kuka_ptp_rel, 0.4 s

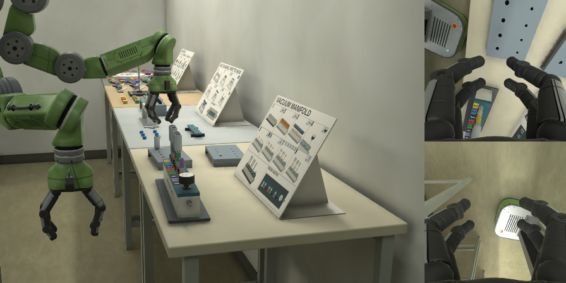R joints 43 -22 66 54 138 121 -100, 367 -462 935, 0 0 -100, -96 -27 0, 68, tips 18 -42 146, 18 42 146, -18 42 146, -18 -42 147. L joints 13 -18 73 54 124 143 -41, 477 287 1026, -1 -1 -100, 88 47 -1, 30, tips 18 23 147, 18 -23 147, -18 -22 146, -18 22 147. Torso joints 845. Base. Camera 680 -1531 1384, -2 97 -23, 100 2 0

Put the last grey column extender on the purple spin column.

R: GRIP(68.2)
L: PTP_REL {A1 11.83, A2 2.74, A3 -5.51, A4 -0.99, A5 5.18, A6 -7.21, A7 -6.59}
L: GRIP(29.9)
